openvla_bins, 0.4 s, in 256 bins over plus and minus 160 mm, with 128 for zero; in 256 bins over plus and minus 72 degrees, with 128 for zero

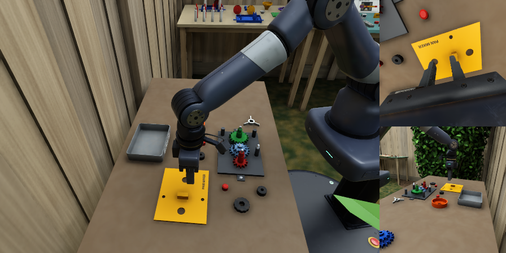R 4 131 689, 2 77 64, -10 64 -76, 32. Base. Camera 617, -2 -77 -64

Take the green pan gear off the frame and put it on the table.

177 79 163 128 128 128 75 128 128 128
